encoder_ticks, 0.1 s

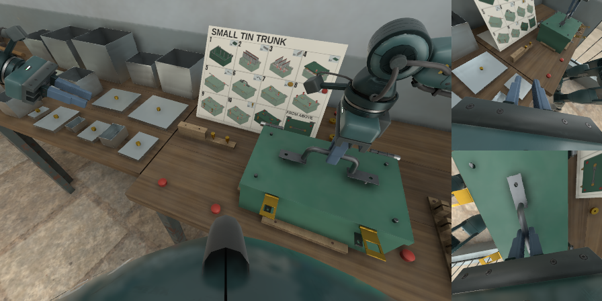R joints 95 58 -87 122 -84 95 -4, 380 -221 967, 0 0 -100, 93 -37 0, 11. L joints 84 60 -82 57 141 -88 92, 538 351 998, 8 -82 -57, -100 -9 0, 24. Torso joints 358. Base. Head 0 48. Camera 108 0 1284, 67 0 -74, 0 -100 0
3128,2705,1054,3431,1090,3124,2002,11,3001,2727,1111,2696,3656,1047,3089,24,358,0,0,2048,2048,2595

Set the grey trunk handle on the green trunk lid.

3123,2703,1052,3432,1084,3120,2004,0,3001,2727,1111,2696,3656,1047,3089,24,358,0,0,2048,2049,2595
